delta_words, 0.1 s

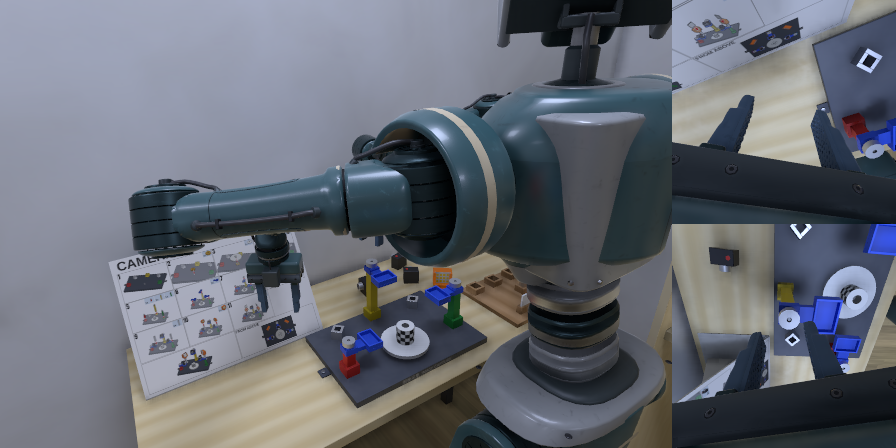R 58 422 871, 0 100 0, 70 0 -71, 40. L -151 514 744, 0 100 2, 100 0 -9, 60. Base. Camera 662, -2 40 92, 100 6 0

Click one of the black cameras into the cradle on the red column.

R right 48 up 15 away 42 tipaway 0 L right 30 up 28 away 50 tipaway 3 B500500500
